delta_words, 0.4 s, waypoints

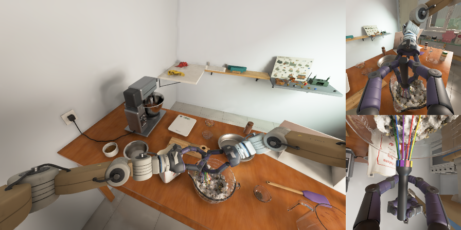R 139 513 299, -86 49 -11, 13 1 -99, 14, tips 0 -16 145, 0 15 145. L 118 437 296, 94 16 29, 30 -1 -95, 14, tips 0 16 146, 0 -15 145. Base. Head 1 38. Camera 725, 0 62 79, 100 0 0

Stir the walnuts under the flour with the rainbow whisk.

R right 37 down 17 near 57 tipaway 0 close 14t500529483i500459474 L right 41 down 17 near 58 tipaway 0 close 14t500470483i500541472 B500500500
